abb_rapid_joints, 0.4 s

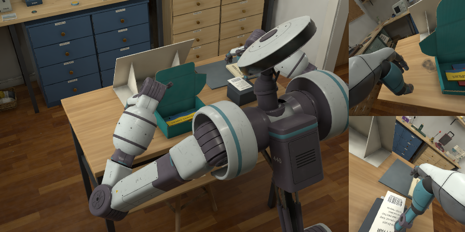R joints 64 51 -30 106 43 -82 34, 770 -351 971, -1 1 -100, 100 -5 -1, 119, tips 22 -32 141, 30 149 141, 6 149 142. L joints 51 43 -20 136 28 -112 63, 595 254 1005, 4 -8 -100, -91 -41 0, 52, tips 21 -22 153, 30 -94 154, 6 -94 154. Torso joints 464. Base. Camera -710 718 2101, 71 -34 -62, -45 -89 -2
T_ROB_R: MoveAbsJ [64.2,50.6,-29.7,105.6,43.5,-81.7,34.0], vmax, fine, tool0;
T_ROB_R: g_MoveTo 119.0;
T_ROB_R: Set_thumb [21.6,-32.2,140.9];
T_ROB_R: Set_index [29.8,148.8,140.8];
T_ROB_R: Set_middle [5.8,149.3,141.8];
T_ROB_L: MoveAbsJ [51.1,42.6,-19.7,136.4,28.0,-111.9,63.0], vmax, fine, tool0;
T_ROB_L: g_MoveTo 51.6;
T_ROB_L: Set_thumb [21.3,-21.9,152.7];
T_ROB_L: Set_index [29.8,-94.1,154.3];
T_ROB_L: Set_middle [5.5,-93.9,154.3];
Set_torso [463.8];
Set_base [0.0,0.0,0.0];

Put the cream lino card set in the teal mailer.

T_ROB_R: MoveAbsJ [69.2,48.2,-30.0,90.2,45.0,-75.7,24.1], vmax, fine, tool0;
T_ROB_R: Set_thumb [21.5,-32.9,140.5];
T_ROB_R: Set_index [29.8,148.6,140.8];
T_ROB_R: Set_middle [5.9,149.1,141.8];
T_ROB_L: Set_thumb [21.2,-21.9,152.8];
T_ROB_L: Set_index [29.9,-94.8,154.2];
T_ROB_L: Set_middle [5.6,-94.0,154.3];
